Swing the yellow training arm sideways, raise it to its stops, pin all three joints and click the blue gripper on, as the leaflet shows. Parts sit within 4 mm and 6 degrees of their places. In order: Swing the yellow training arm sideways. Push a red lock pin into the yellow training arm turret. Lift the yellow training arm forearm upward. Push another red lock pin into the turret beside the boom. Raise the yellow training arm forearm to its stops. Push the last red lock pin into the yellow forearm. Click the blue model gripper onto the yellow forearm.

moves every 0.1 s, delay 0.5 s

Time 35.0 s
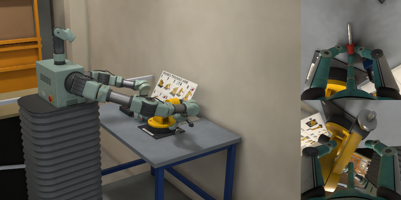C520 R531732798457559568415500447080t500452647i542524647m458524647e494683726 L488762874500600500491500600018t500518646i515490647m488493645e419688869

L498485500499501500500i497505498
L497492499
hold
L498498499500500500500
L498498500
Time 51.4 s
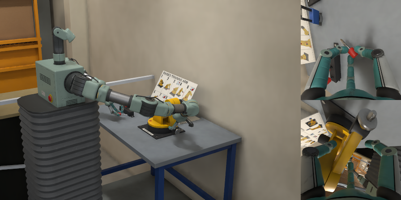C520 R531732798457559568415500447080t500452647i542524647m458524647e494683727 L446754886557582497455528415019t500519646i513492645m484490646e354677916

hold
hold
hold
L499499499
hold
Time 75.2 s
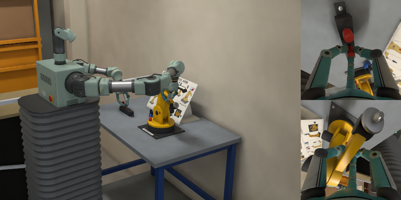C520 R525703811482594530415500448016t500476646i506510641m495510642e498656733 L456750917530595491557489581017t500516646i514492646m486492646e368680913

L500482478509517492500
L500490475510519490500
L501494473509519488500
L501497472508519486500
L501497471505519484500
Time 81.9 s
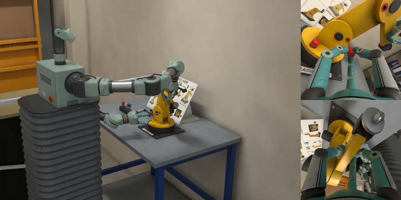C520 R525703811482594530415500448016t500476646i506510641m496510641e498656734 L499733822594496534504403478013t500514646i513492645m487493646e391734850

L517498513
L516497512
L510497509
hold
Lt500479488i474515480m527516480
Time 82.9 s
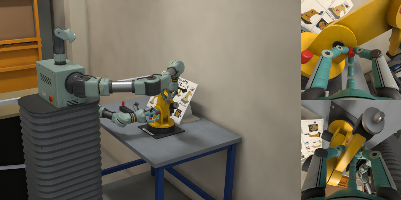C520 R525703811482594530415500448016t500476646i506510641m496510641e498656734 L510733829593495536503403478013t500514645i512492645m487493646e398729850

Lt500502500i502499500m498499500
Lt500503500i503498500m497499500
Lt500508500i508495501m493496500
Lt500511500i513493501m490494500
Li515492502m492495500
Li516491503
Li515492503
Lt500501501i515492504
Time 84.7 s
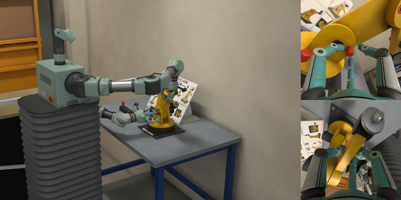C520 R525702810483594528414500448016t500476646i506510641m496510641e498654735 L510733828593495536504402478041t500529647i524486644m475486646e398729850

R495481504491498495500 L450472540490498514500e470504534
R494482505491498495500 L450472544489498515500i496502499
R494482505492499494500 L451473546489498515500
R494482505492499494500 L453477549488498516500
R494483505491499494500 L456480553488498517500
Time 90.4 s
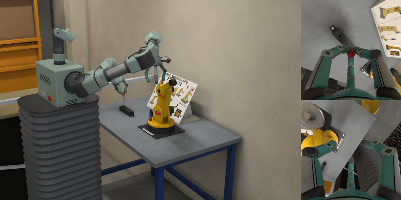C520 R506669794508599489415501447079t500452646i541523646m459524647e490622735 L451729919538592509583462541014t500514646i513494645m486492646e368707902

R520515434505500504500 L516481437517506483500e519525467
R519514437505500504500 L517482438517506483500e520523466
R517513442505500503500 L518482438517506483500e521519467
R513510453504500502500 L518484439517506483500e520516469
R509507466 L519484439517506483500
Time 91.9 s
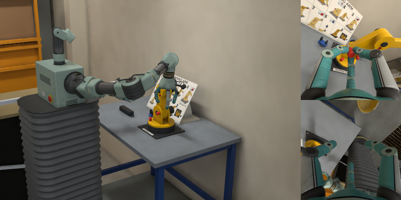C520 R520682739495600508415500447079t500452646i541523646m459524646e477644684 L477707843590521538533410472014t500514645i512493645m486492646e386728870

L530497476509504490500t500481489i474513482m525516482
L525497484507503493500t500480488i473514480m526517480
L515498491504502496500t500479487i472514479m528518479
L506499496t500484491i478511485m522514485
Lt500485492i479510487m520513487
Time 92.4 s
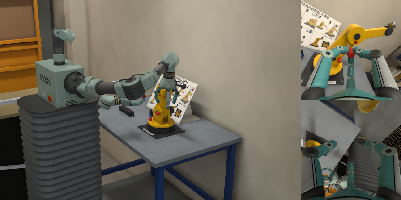C520 R520682738495600508415500447079t500452646i541523646m459524646e477644684 L489702821594492533511414450013t500514645i512493645m486492646e399723862

hold
hold
hold
hold
hold
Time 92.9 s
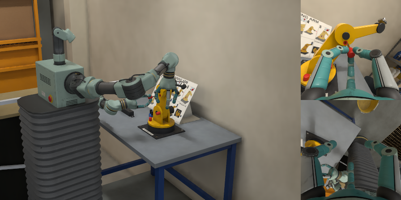C520 R520682739495600508415500447079t500452646i541523646m459524646e477644684 L497701815594482529502418443013t500514645i512493645m486492646e405719858

hold
L499498500
R499499501
L500498500
Lt500485492i480510487
hold
R498498500
hold
L499499501500499500500
L500499501499498502500
L501498501498496503500
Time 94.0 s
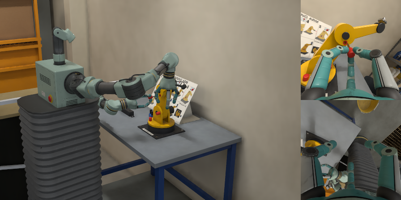C520 R520682739495600508415500447079t500452646i541523646m459524646e477644684 L497701815594482529502418443014t500514645i512493645m486492646e406719858

L501498501498494504500
L502498502498494504500
L503498502498495503500
L504498503498496502500
L506498505
L509498507
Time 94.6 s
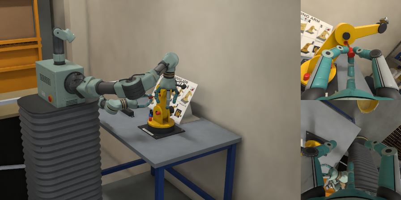C520 R520682739495600508415500447079t500452646i541523646m459524646e477644684 L498701815594485532506417444014t500514645i512493645m486492646e406719857

L512498509
L515498510
L517498512e510485506
L518498512
L518498512
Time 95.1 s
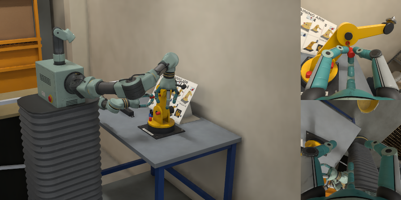C520 R520682739495600508415500447079t500452646i541523646m459524646e477644684 L500701817592489538512416447014t500514645i512493645m486492646e407720852

L514499510
hold
hold
Li478510486m521514486
Lt500482490i476512484m524515484
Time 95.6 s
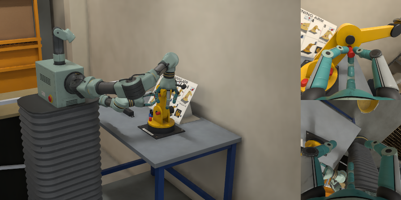C520 R520682739495600508415500447079t500452646i541523646m459524646e477644684 L507701821592489538512416447014t500514645i512493645m486492646e410715854

Lt500480488i473513481m526517481
Lt500479488i472514480m527517480
hold
hold
Lt500489495i485507492m515509492
Lt500501500i499500500m501500500
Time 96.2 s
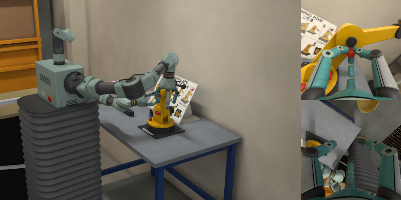C520 R520682739495600508415500447079t500452646i541523646m459524646e477644684 L510701823592489538512416447013t500514645i512493645m486492646e411713855

Lt500502500i501499500m499499500
Lt500503500i502499500m498499500
Lt500503500i503498500m497499500
Lt500508500i508495500m493496500
Lt500517501i518489501m485491500
Lt500523501i529483500m480488500
Lt500523501i534480499m481488501
Li532481498m487492500
Lt500508500i526485498
Li508495500
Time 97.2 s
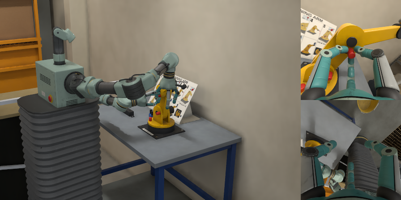C520 R520682739495600508415500447079t500452646i541523646m459524646e477644684 L510701823592489538512416447022t500519646i515492645m482490646e412713855

Li492505502
Li487508503
Li488507502
hold
L494499498
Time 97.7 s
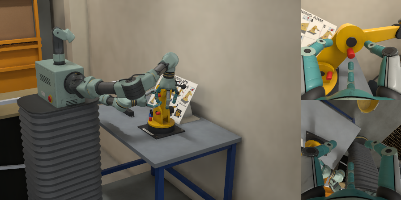C520 R520682738495600508415500447079t500452646i541523646m459524646e477644684 L510701823592489538512416447083t500546647i549471644m460477647e412713855

L487499494
L477498489
L466498488499501499500
L457497498497503497500
L451497517494506494500
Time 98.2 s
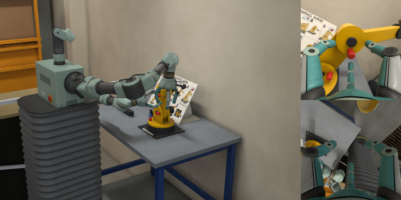C520 R520682739495600508415500447079t500452646i541523646m459524646e477644684 L510701823592489538512416447081t500548647i543475646m458476647e412713855

L449497535492508492500
L448497546490509491500
L448497549490510491500e448498564
L448496549490510490500e444493563
L448496548490510491500e441487561
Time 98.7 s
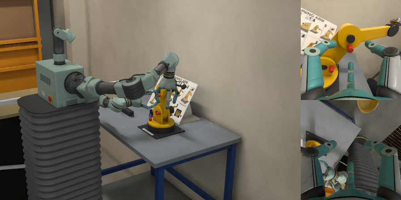C520 R520682739495600508415500447079t500452646i541523646m459524646e477644684 L503701820592489538512416447080t500548647i542476646m458476647e407718855

L448497548490510491500e436484556
L449498549490510493500e432478553
L449500550491510496500
L450502551493510499500
L451504552494511502500
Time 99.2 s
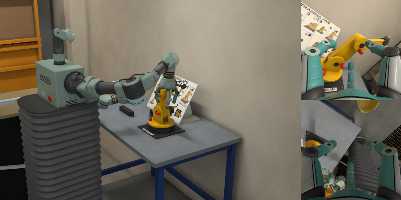C520 R520682739495600508415500447079t500452646i541523646m459524646e477644684 L482700834595483528497410457080t500548647i542476646m458476647e387721879

L453506553496512506500
L455509553497513511500e421437530
L459511551499513515500
L464513547501512518500
L469515543503511520500
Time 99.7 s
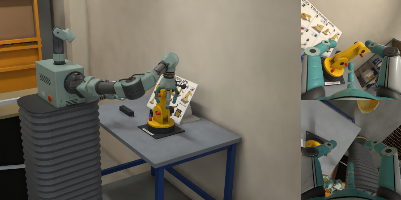C520 R520682739495600508415500447079t500452646i541523646m459524646e477644684 L459700857596477516482405473080t500548647i542476646m458476647e358711902

L474515539504511521500
L476515536505510522500
L478515535505510522500
L478515534505510522500
L479515534505510522500
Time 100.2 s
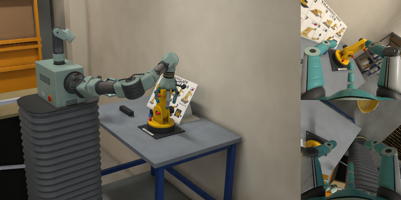C520 R520682739495600508415500447079t500452646i541523646m459524646e477644684 L441705877600493499493402479080t500548647i542476646m458476647e325687913

L478515534505510522500e488494496
L478515534505510522500e496495499
L478515534505510522500
L479515534504510522500
L479514533504510521500
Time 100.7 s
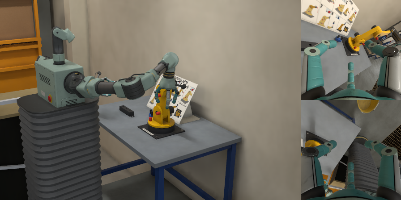C520 R520682739495600508415500447079t500452646i541523646m459524646e477644684 L431712893596524485519406472080t500548647i542476646m458476647e310672912

L479515533504510522500
L479515532505510522500
L480515533505510522500
L480515532505510522500
L481515533505510521500
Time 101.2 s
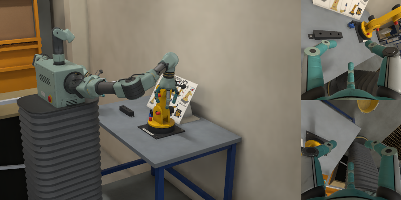C520 R520682739495600508415500447079t500452646i541523646m459524646e477644684 L422720907581553475542418461080t500548647i542476646m458476647e307669912

L483519532505510520500
L488524533504508518500
L493527529503506513500
L499525523502503508500
L502519514
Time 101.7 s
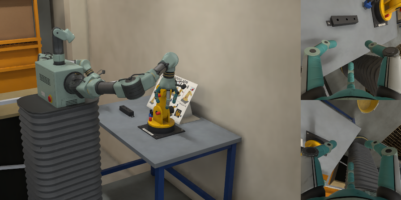C520 R520682739495600508415500447079t500452646i541523646m459524646e477644684 L414727919559575470557434450080t500548647i542476646m458476647e315668915

hold
hold
hold
hold
hold
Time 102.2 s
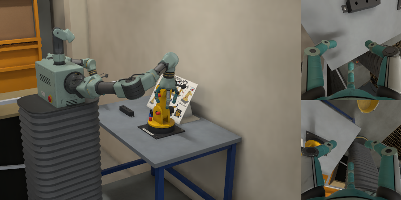C520 R520682739495600508415500447079t500452646i541523646m459524646e477644684 L408736933535588468564453440080t500548647i542476646m458476647e329669917

hold
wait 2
L500499499
hold
hold
B501500497
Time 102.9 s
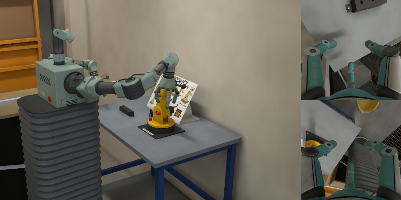C520 R520682739495600508415500447079t500452646i541523646m459524646e477644684 L409740936533589469565454439080t500548647i542476646m458476647e331670918

B503498487
B505494472
B508491456
B511488443
B513486433
B514484426
B514483421
B514483420
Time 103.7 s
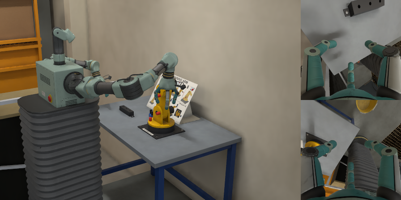C520 R519682736496600507414500449079t500452646i541523646m459524646e475644681 L413741935533589468564454438080t500548647i542476646m458476647e338671919

B514484423
B513485429
B511487438
B509490450
B507493465
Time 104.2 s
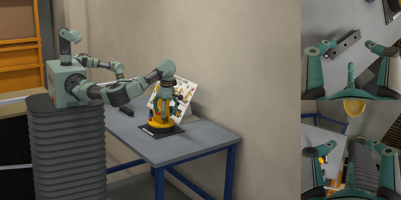C520 R515682697497600508404500471079t500452646i541523646m459524646e459644656 L460741916524589461547454424080t500548647i542476646m458476647e380671919

B504496480
hold
hold
hold
hold
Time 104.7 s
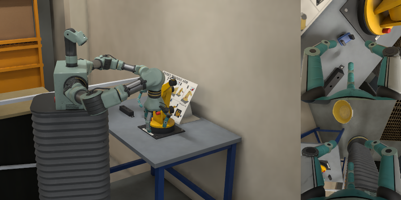C520 R501683662499600509400500494079t500452646i541523646m459524646e437644635 L498740887514589457528455415080t500548647i542476646m458476647e421670910

hold
hold
hold
hold
hold
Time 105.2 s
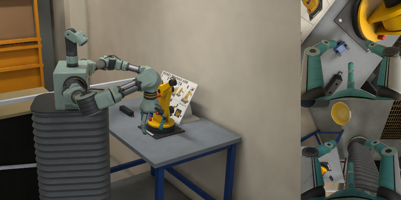C520 R497682658500600509400500497079t500452646i541523646m459524646e433644632 L503740883513589456525454415080t500548647i542476646m458476647e427670908

L499506499t500495500i496502500m504503500
L499514497
L500525496t500495500i496502500m504503500
L500531496t500495500i496502500m504502500
L499534497i496502500m505502500
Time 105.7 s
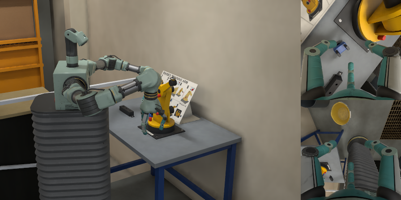C520 R498682657500600509400500497079t500452646i541523646m459524646e433644632 L503741883512589456525454415080t500548647i542476646m458476647e427671907

L499533498t500497499i496502499m504502499
L499528499t500488497i485509496m515508496
L499522500t500497499i497502499m503502499
L499513499t500502501i501499501m498499501
hold
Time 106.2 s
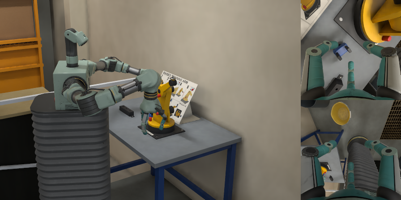C520 R498682657500600509400500497079t500452646i541523646m459524646e433644632 L503747882512589456525454415070t500542647i538478646m462479647e428674906

hold
Lt500501500
L499498500500501500500i501500500
hold
hold
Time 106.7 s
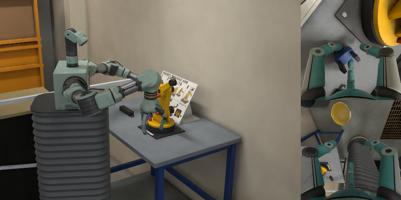C520 R498682657500600509400500497079t500452646i541523646m459524646e433644632 L503759881512589456525454415050t500534645i528484645m472484645e430680904

L499499500
hold
hold
Lt500492500i493504500m507504500
Lt500488500i490506500m510506500
Lt500488500i490506500m510506500
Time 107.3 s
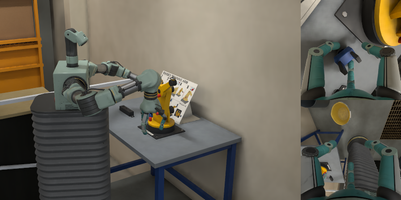C520 R498682657500600509400500497079t500452646i541523646m459524646e433644632 L503759882512589456524454414062t500539647i534481646m466480647e431680904

Lt500488500i490506500m510506500
Lt500488500i490506500m510506500
Lt500495500
Lt500494497i491505496m509505496
Lt500487492i479511487m521511487
Lt500477486i468517477m532517476
Lt500477486i467517475m534517475
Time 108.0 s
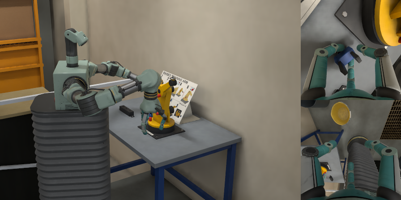C520 R498682657500600509400500497079t500452646i541523646m459524646e433644632 L503760882512589456524454414034t500524647i522487647m478487647e431680904

Lt500479487i467515476
Lt500480488m533515476
hold
hold
hold
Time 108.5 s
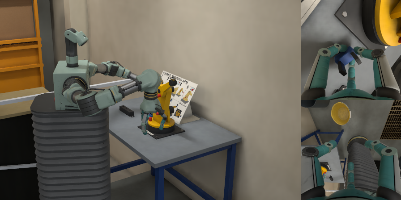C520 R498682657500600509400500497079t500452646i541523646m459524646e433644632 L503760882512589456524454414022t500516644i519492645m481492645e431680904

hold
L499494500
L499486500
L499472500
L499458499500499500500
L499447497500497501500
L499441493501495503500t500481489i467514476m534514476
L499439487501492505500
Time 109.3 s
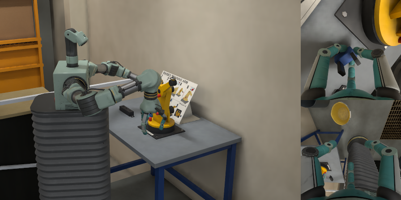C520 R498682657500600509400500497079t500452646i541523646m459524646e433644632 L503759882512589456524455414021t500515643i519492645m481492645e431680904

L500438480502488508500
L500440475502484510500
L501443472503481512500
L500446470503480512500
L499447469503479510500i466513476
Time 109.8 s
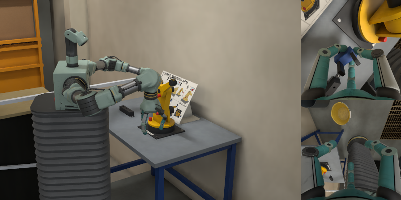C520 R498682658500600509400500497079t500452646i541523646m459524646e433644632 L503741880512589457528455415021t500515643i519492645m481492645e427672907

L498448470502478508500e511475494
L497450470502477506500
L496452472502476504500
L495453472502476502500
L494454473502476500500t500483490i465514475m535514475
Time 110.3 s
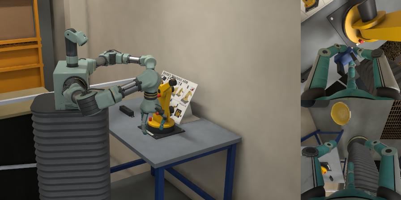C520 R498682657500600509400500497079t500452646i541523646m459524646e433644632 L504717870509592463554464424021t500514643i519492645m482491645e429662907

L494456473503477499500
L494458474503477498500
L494459475503477497500
L493459475503476496500
L493459475503476496500
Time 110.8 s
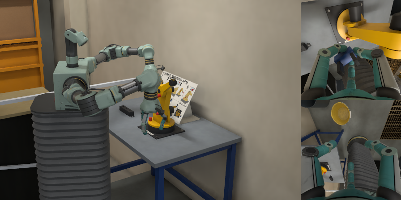C520 R498682657500600509400500497079t500452646i541523646m459524646e433644632 L503697858514594470578471445021t500514643i519491645m481491645e431652906

L493460475503476496500
L494460475503476496500
L496461473503477496500
L499462471503477496500
L504464467503477496500
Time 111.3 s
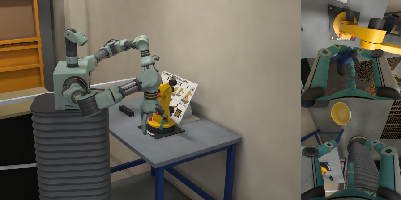C520 R498682657500600509400500497079t500452646i541523646m459524646e433644632 L501680847526595481591469473021t500514643i518491645m481491645e433644903

L510466463504476496500t500484491m536513474
L517470458504477496500
L525474452503477496500i464513474
L532480448503479497500
L538484447503481497500
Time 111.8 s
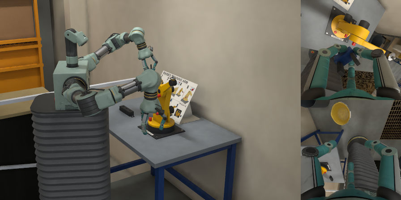C520 R498682657500600509400500497079t500452646i541523646m459524646e433644632 L500664836536593496593464503021t500514643i518491645m481491645e440632895

L540489448503483497500
L540491451502485496500
L534493458501487496500
L526494468501490497500
L516496480
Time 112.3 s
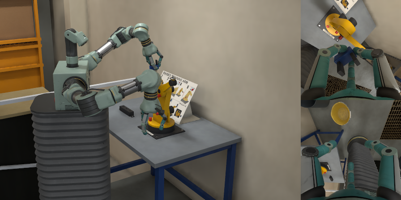C520 R498682657500600509400500497079t500452646i541523646m459524646e433644632 L508653820539591511587460529021t500514643i519491645m482491645e453617874

Lt500485492
hold
hold
hold
hold
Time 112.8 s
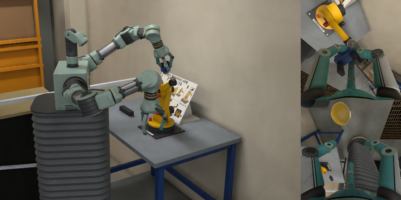C520 R498682657500600509400500497079t500452646i541523646m459524646e433644632 L525650799538589523576455546021t500514643i519491645m482491645e464611846

hold
hold
L498499501500499500500
hold
hold
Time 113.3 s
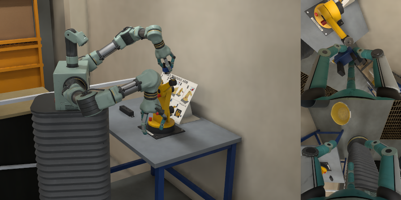C520 R498682657500600509400500497079t500452646i541523646m459524646e433644632 L526650798539589524576455547021t500514643i519491645m482491645e465611842

L499498501t500486493i463512473m537513473
hold
hold
L505502506498500502500i464512474m536512474
L512506511497500504500
